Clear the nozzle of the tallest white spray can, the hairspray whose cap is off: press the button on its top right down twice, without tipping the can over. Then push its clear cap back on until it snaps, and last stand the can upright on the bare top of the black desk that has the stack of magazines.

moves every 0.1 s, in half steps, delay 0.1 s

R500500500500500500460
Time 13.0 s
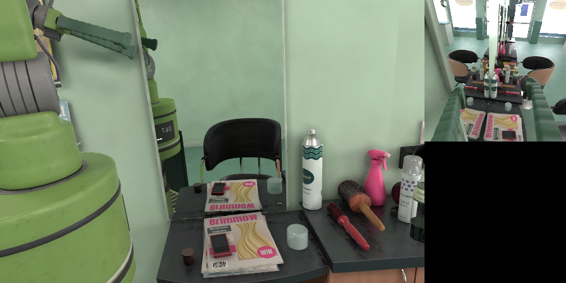C517 R445489468591541511519484403140e408401389

R509502495497498502460
R521506485494498506460
R542512473490496511500
R561518462483492515460
R577524457482492517460
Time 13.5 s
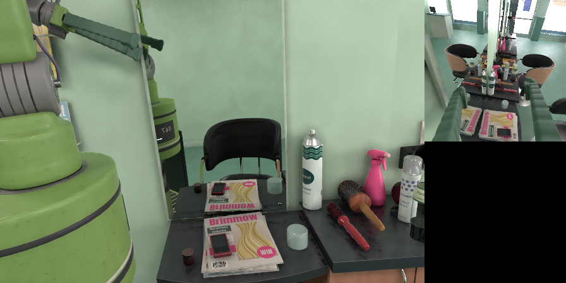C517 R450490465589545511522480404132e411401383

R585526459483492519460
R590528468485494518460
R593530477489496516460
R598532489492494514460
R597534496493490511460
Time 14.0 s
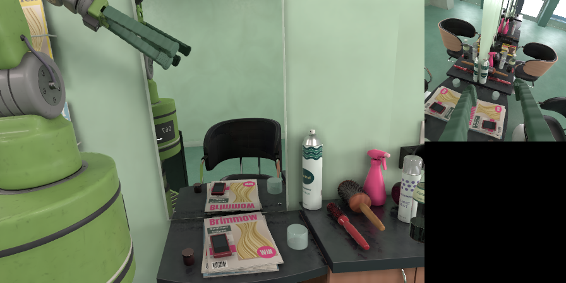C517 R476499455578562507532470410084e411403364

R596536501496486509460
R596538506500484507466
R596540509503480505500
R595542511505478504500
R593544512505474504500
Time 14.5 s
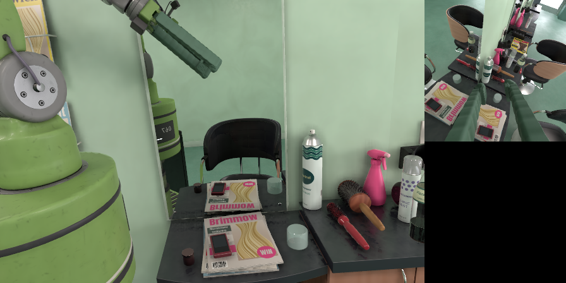C517 R500508456571569515546472416043e402402370

R591546513508472505500
R590548512510472506500
R588550511511470507500
R588550511511468507500
R588548511511468507500
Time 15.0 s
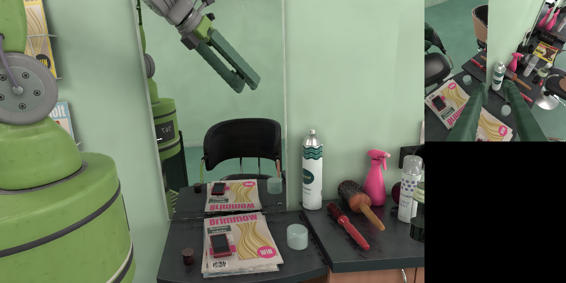C517 R527524460557572539570483430036e415401388

R589546510513468506500
R588552511512470505500
R588558511511470503500
R585560510513468502500
R583562507514468504500
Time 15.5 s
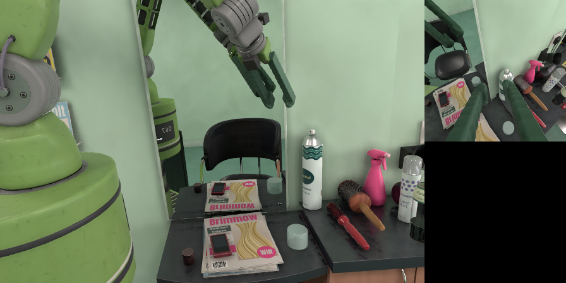C517 R550538462537570561588494453036e450409396

R583564507514468504500
R578562507511470503500
R571558507508474502500
R559548505506482499500
R541536503503488498500
